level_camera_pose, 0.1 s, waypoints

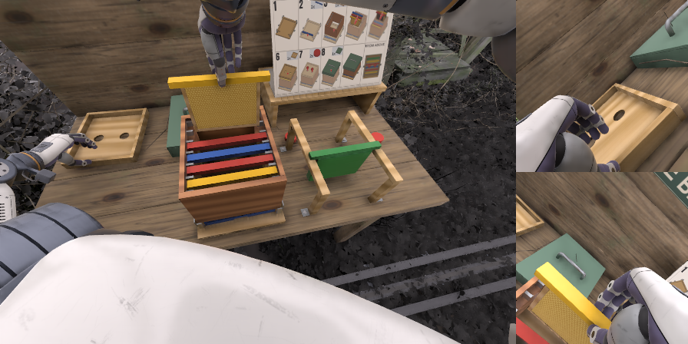R -79 227 387, 0 100 0, -31 0 95, 15, tips 16 31 124, 21 62 125, 4 60 126, -12 57 121, -28 59 109. L -560 505 402, 7 91 42, -15 43 -89, 37, tips 15 -21 125, 21 -72 125, 4 -73 125, -12 -73 122, -28 -75 110. Base. Head 19 57. Camera 571, 0 84 55, 100 0 0
R480557347500600500469500595015t500500500i500500500m500500500r500500500l500500500 L360626350507591542485543411037t500500500i500500500m500500500r500500500l500500500 B500500500 E500500

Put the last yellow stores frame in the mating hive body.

R478557346500600500468500595000t501516494i500492497m501495498r500498499 L360626351507590542485543411036t500500499m500501500 E501500
